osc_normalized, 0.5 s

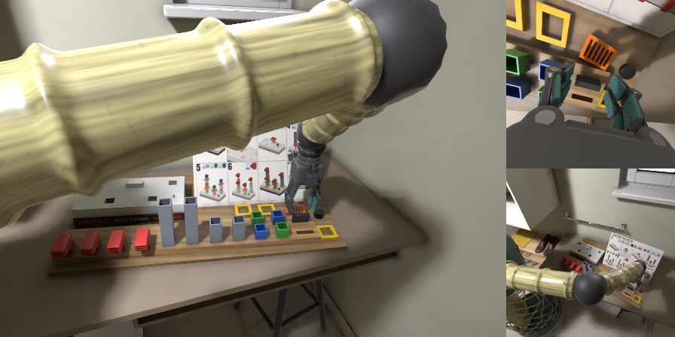R 827 -494 85, 0 0 -100, 48 -88 1, 62. Camera 72 -561 633, 83 24 -51, 32 -95 6

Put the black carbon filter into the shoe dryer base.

[0.004, 0.000, -0.131, 0.016, -0.004, 0.000, -0.11]
